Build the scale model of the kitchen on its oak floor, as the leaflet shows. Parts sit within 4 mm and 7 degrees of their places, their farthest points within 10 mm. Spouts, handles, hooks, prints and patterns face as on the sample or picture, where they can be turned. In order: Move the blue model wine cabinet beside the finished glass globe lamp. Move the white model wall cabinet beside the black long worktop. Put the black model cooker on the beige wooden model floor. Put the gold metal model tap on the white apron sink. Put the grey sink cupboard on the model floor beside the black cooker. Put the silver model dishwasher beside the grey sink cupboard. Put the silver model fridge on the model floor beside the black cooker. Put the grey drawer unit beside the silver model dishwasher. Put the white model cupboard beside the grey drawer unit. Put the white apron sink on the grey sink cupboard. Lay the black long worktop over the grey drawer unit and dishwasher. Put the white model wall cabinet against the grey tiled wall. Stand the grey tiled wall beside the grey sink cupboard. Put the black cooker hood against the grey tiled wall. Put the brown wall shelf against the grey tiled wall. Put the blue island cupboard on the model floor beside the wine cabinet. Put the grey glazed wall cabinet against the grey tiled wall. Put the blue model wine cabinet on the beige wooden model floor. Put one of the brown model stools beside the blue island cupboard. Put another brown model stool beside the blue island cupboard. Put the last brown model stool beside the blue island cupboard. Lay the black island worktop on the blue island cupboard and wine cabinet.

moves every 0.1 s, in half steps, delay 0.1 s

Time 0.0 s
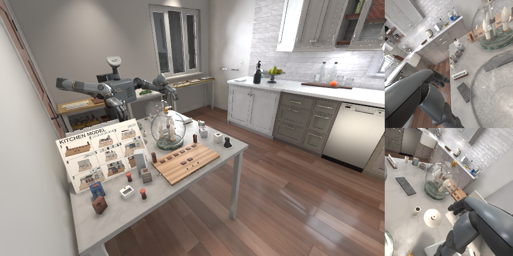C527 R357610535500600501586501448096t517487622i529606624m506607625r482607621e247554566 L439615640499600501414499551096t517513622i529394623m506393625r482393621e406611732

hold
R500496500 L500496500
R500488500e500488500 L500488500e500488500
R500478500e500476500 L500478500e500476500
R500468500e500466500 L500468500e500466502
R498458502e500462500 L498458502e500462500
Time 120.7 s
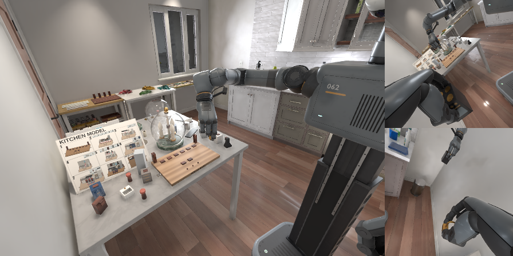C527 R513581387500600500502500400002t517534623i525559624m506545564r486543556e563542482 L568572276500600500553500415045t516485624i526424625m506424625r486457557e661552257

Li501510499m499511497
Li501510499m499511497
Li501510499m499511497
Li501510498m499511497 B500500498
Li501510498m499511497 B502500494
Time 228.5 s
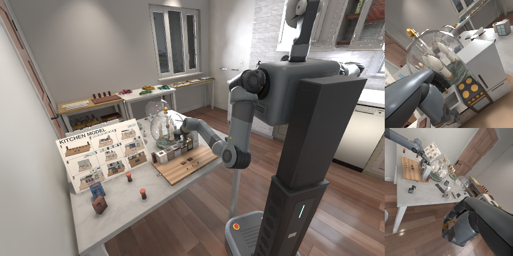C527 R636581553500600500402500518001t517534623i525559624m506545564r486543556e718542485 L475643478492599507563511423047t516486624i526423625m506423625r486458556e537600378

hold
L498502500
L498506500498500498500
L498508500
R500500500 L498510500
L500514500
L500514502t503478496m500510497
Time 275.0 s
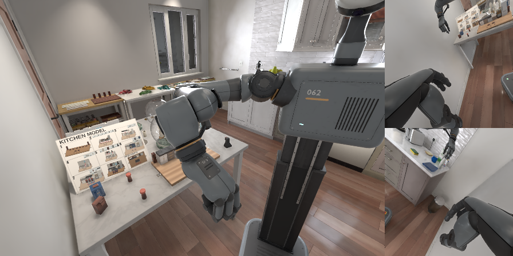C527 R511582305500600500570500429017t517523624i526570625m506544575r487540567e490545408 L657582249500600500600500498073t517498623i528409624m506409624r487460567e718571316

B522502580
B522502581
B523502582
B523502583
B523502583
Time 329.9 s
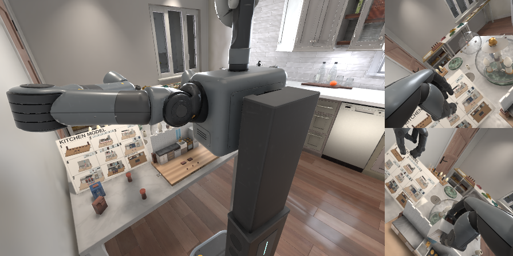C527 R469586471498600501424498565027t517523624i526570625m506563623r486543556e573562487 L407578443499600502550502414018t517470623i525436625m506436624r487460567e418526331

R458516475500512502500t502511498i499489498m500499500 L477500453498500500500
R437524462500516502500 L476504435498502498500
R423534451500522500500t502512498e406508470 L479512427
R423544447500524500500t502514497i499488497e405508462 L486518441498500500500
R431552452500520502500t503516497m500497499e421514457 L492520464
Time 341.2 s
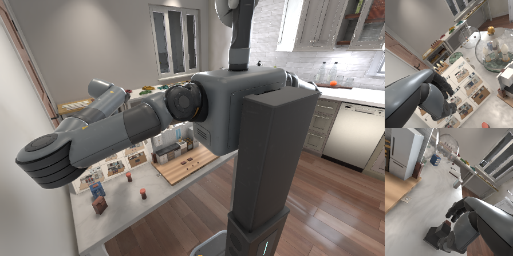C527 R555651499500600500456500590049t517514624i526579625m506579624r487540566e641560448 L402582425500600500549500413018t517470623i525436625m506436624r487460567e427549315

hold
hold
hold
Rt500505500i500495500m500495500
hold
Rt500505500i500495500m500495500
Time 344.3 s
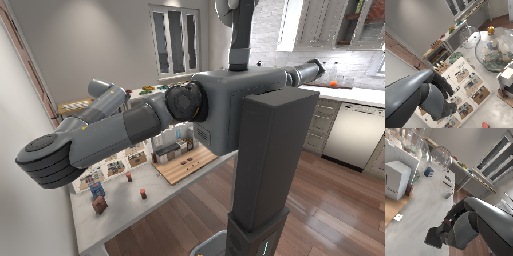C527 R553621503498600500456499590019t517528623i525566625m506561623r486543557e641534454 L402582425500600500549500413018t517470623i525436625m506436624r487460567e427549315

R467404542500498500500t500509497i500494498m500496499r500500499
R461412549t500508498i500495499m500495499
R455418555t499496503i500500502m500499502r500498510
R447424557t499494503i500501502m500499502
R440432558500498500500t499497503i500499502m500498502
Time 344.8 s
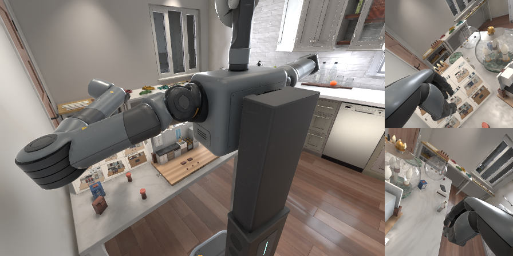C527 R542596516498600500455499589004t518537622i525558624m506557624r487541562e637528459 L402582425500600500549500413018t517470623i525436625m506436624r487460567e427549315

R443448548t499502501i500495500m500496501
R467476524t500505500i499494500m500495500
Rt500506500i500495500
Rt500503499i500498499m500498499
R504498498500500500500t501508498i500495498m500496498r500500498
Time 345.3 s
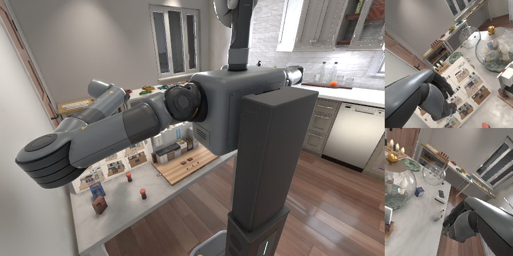C527 R532587524499600500454500589000t517540624i524553625m506552625r487541567e630541469 L402582425500600500549500413018t517470623i525436625m506436624r487460567e427549315

Rt501505498i500499499m500496498
Rt500491502i501515503m500492492r500500499
Rt500475503i503532503m500487474
Rt498460501i504546499m500492459r500500501
Rt500461499i503533498m500501463
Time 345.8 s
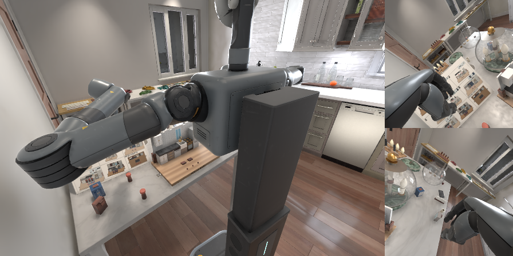C527 R532587524499600500454500589015t517526626i526575628m506539605r487541565e630541469 L402582425500600500549500413018t517470623i525436625m506436624r487460567e427549315

Rt501471496i502520496r500500501
Rt501484497i501509498
Rt500491498m500502498
Rm500501499
hold
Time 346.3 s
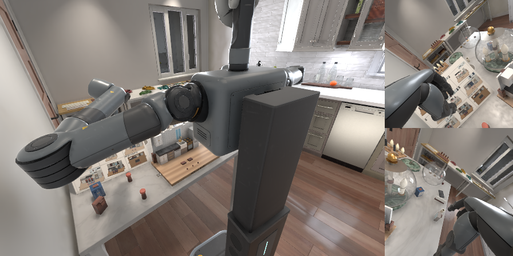C527 R532587524499600500454500589069t517488622i529605624m506544575r487541566e630541469 L402582425500600500549500413018t517470623i525436625m506436624r487460567e427549315

Rt501500500i500497501
R504500498500494500500t500505501i499489501
R508502496500486500500t500511501i499484501
R512506493500480500500t500515501i499488500
R512508493500472500500t500514501i499489500
R512510493500466500500t500513500i499488500
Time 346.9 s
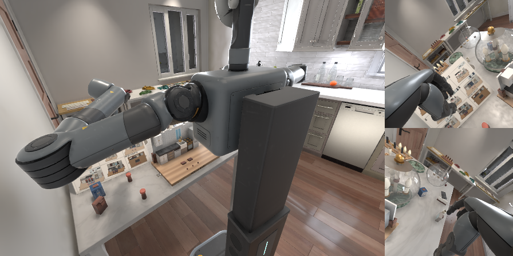C527 R534588523499600500446500584052t517498623i528590625m506544575r487541566e632538466 L402582425500600500549500413018t517470623i525436625m506436624r487460567e427549315

R514512495500464500500t500504500i500499500
R514512495500464500500t500506500i500496500m500500499
R512512495500464500500t500502500i500497500
R512514495500462500500t500503500
R514512493500462500500t500503500
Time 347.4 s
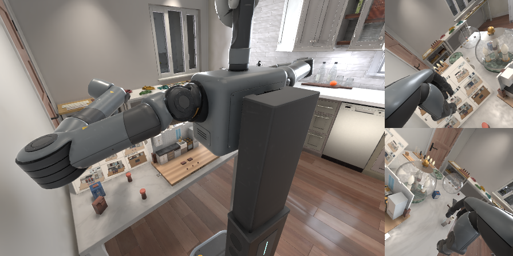C527 R537591521499600500421499561035t517510624i527581625m506544575r487541566e635531462 L402582425500600500549500413018t517470623i525436625m506436624r487460567e427549315

R514512493502464500500i500499500m500500501
R512512493502462500500t500499500i500499500
R514512495500462500500t500505500i500492499m500500499r500500499
R514512495500462498500t499502500i500499500m500500499r500500501
R514514493500462498500i500502500m500500501
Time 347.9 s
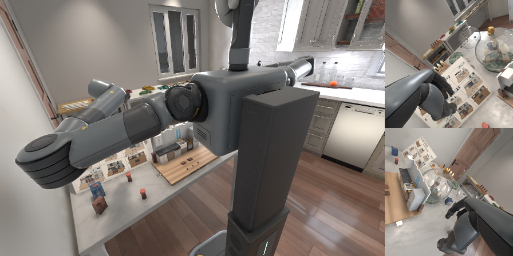C527 R541594520498600500405498530031t517513624i526576625m506544575r487541566e635530462 L402582425500600500549500413018t517470623i525436625m506436624r487460567e427549315

R514514493500462500500m500500501r500500501
R514512495500462500500
R514512495500464498500
R514514493500464498500
R514514493500462500500
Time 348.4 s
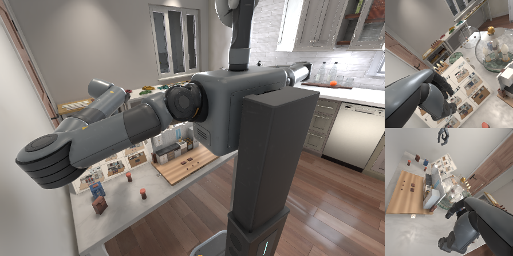C527 R544598518499600500400499494030t516515624i526578625m506544575r487541567e634537464 L402582425500600500549500413018t517470623i525436625m506436624r487460567e427549315

R512512495500462500500
R512512495500462498500
R514514493500464498500
R514514493500464500500
R514512495500462500500
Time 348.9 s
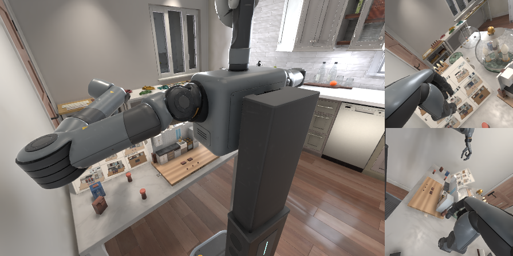C527 R548602516499600499409499459030t516515624i526578625m506544575r487541567e631544467 L402582425500600500549500413018t517470623i525436625m506436624r487460567e427549315

R514514493500462498500
R512514493500464498500e483510515
R512514495500464500500
R514514495500464500500
R514514493500462498500
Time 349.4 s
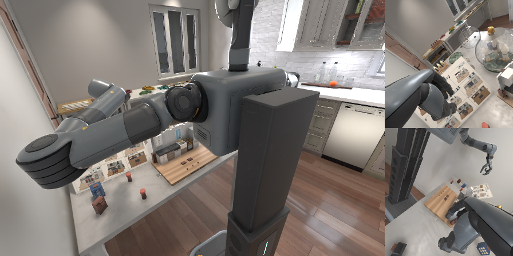C527 R552605515499600499429499430030t516515624i526578625m506544575r487541567e626549471 L402582425500600500549500413018t517470623i525436625m506436624r487460567e427549315

R514514493502462498500
R512516493500464500500
R512516493500464500500
R514516493500462498500
R514516493500462498500
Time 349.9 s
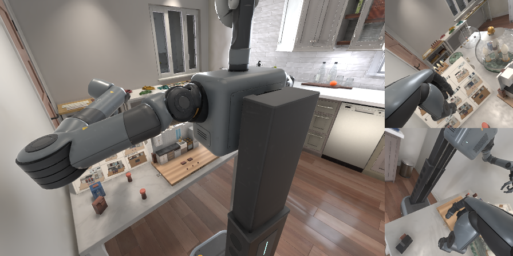C527 R555609513499600499454499411030t516515624i526578625m506544575r487541567e622553474 L402582425500600500549500413018t517470623i525436625m506436624r487460567e427549315

R512516493500464500500
R512516493500464500500e488504507
R514518493502464498500e493486508
R514518493502462498500e491486511
R514520493500462500500e491486511
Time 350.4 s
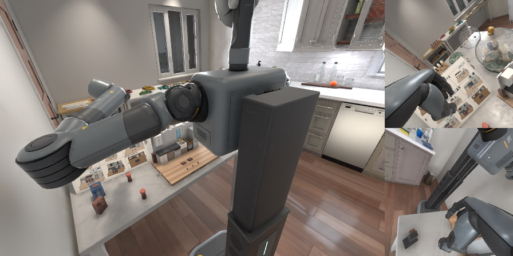C527 R559614511500600500492500400030t516515624i526578625m506544575r487541567e619554476 L402582425500600500549500413018t517470623i525436625m506436624r487460567e427549315

R511520491500464500500e493488508
R512520493500464500500e494490506
R514522493500462500500e494488506
R513524491500462500500e496492504
R513526491502464498500
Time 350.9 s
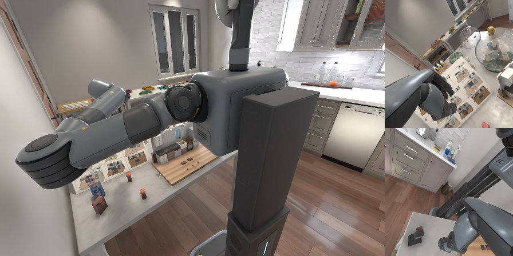C527 R562620509500600499528499404030t516515624i526578625m506544575r487541567e617550478 L402582425500600500549500413018t517470623i525436625m506436624r487460567e427549315

R513530491502464498500
R514536493500464500500e494498504
R512542493500466500500e494496504
R510542493500472500500
R508542494500480500500
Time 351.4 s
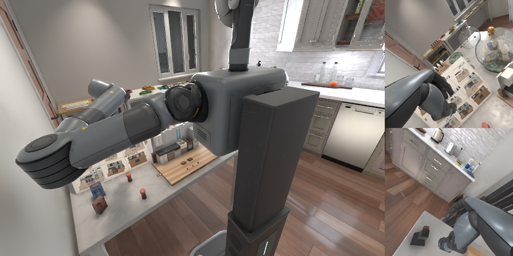C527 R566629507500600500559500419030t516515624i526578625m506544575r487541567e615551479 L402582425500600500549500413018t517470623i525436625m506436624r487460567e427549315

R506532496500488500500
R502520498
R500512498
R500506500
hold
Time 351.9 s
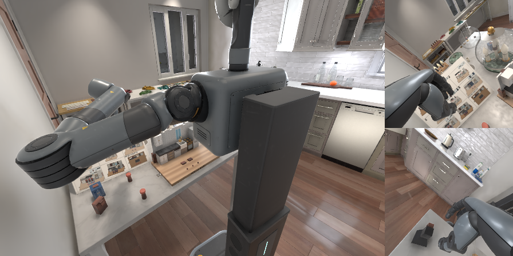C527 R567637506500600499567500426030t516515624i526578625m506544575r487541567e615554479 L402582425500600500549500413018t517470623i525436625m506436624r487460567e427549315

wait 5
R498500500
hold
hold
R511516515502496500500
R522534529502492500500
R517550521500494500500
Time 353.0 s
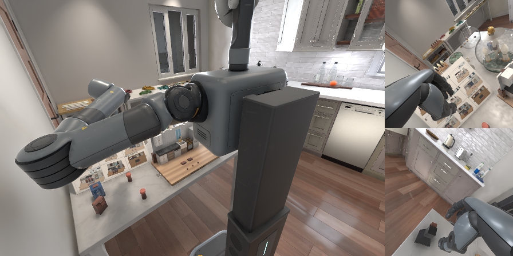C527 R568639508500600500568500426030t516515624i526578625m506544575r487541567e614555479 L402582425500600500549500413018t517470623i525436625m506436624r487460567e427549315

R509556511
R502550504
R498536500
R500520498
R500510498
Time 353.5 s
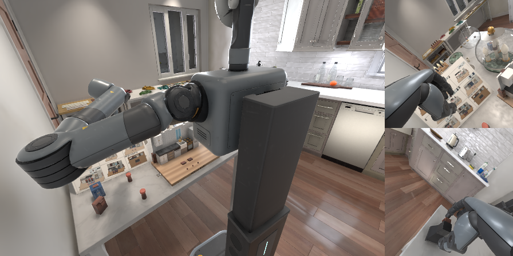C527 R570652511500600500570500428030t516515624i526578625m506544575r487541567e610561479 L402582425500600500549500413018t517470623i525436625m506436624r487460567e427549315

hold
hold
hold
Rt500506500i499495500
hold
Ri499495500
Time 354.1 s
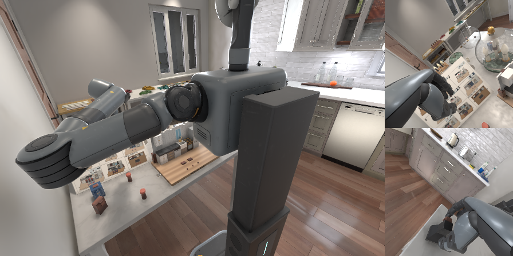C527 R570653511500600500570500428026t516517624i526576625m506544575r487541567e610562478 L402582425500600500549500413018t517470623i525436625m506436624r487460567e427549315

Rt500505500i499495500
Rt500504500i499495500
Rt500504500i499495500
Rt500505500i499495500
Rt500505500i499495500
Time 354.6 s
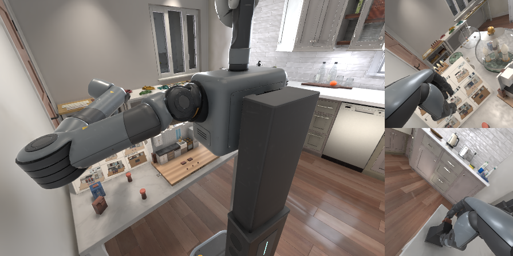C527 R570653511500600500570500428016t516523624i525568625m506544575r487541567e610562478 L402582425500600500549500413018t517470623i525436625m506436624r487460567e427549315

Rt501504499i500496499r500500499
Rt501509497i499491497m500500497r500500497
Rt502515496i499485495
Rt502516496m500500497r500500497
Ri499485495m500500497r500500497
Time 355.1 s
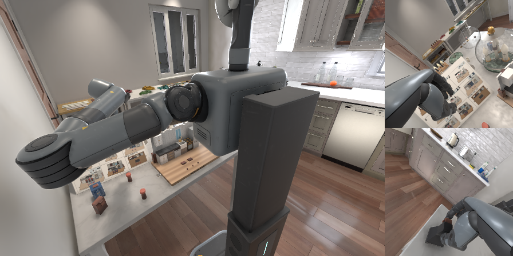C527 R570653511500600500570500428013t516525623i525566625m506544572r487541564e610562479 L402582425500600500549500413018t517470623i525436625m506436624r487460567e427549315

Rm500500497r500500497
Rm500500497r500500497
Rt504516496m500500497r500500497
hold
R502488500m500500497r500501497
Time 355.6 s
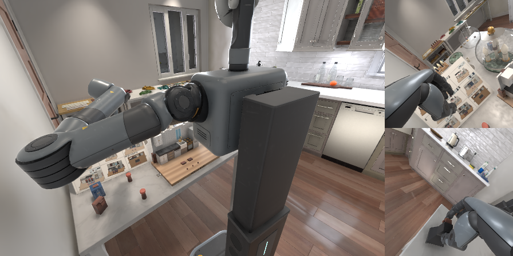C527 R570653511500600500570500428013t515526623i525566624m506544568r487541560e610562478 L402582425500600500549500413018t517470623i525436625m506436624r487460567e427549315

R502464498
R502440498m500500497
R498420498500502500500m500501498r500501499
R494406498500508500500
R488398497500514500500
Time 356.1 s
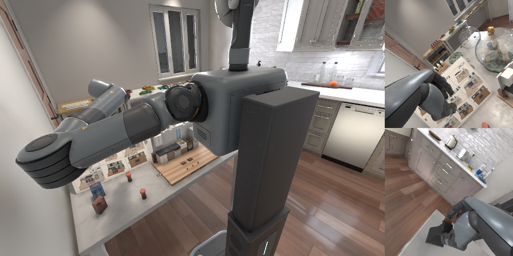C527 R570638510500600501569501427014t516526623i525566625m506545564r487542557e614556478 L402582425500600500549500413018t517470623i525436625m506436624r487460567e427549315

R482398493500522500500e514452501
R474400494498530500500e504452506
R469412492498536500500e499448508
R467428490498538500500e496460506
R467440492498538500500e500474502
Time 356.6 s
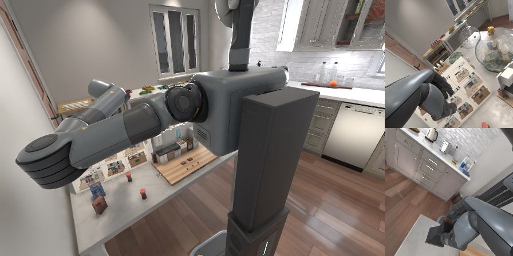C527 R564612509500600501548501412014t516526623i525566625m506545564r486543557e617542479 L402582425500600500549500413018t517470623i525436625m506436624r487460567e427549315

R467452492498538500500
R467460492500538502500
R467464492500538502500
R467470490498536500500
R467474490498536500500
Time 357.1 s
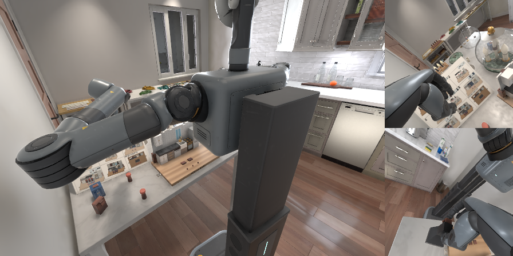C527 R555600506500600501514501401014t516526623i525566625m506545564r486543557e617537479 L402582425500600500549500413018t517470623i525436625m506436624r487460567e427549315

R467478492500538502500
R467480492500538502500
R467482490500536502500
R467484490500536502500
R467486490500538502500
